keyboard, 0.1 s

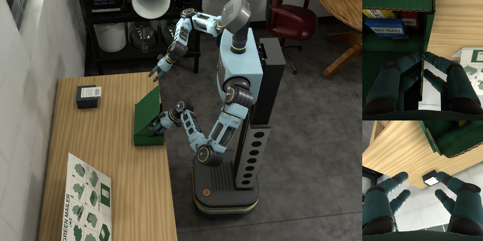R -128 1354 1434, -56 83 5, -40 -22 -89, 47, tips 19 -32 131, 19 31 131, -19 31 131, -19 -32 131. L -138 1476 1166, -74 67 -3, 6 2 -100, 0, tips 18 7 130, 19 -6 130, -19 -7 130, -19 6 130. Base. Camera 2395, 0 77 64, 100 -1 0

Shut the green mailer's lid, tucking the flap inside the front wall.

R> a5 r10 s10 k4 e6 l3 z10 thumb 0 -1 0 index 0 3 0 middle 0 2 0 ring 0 -2 0
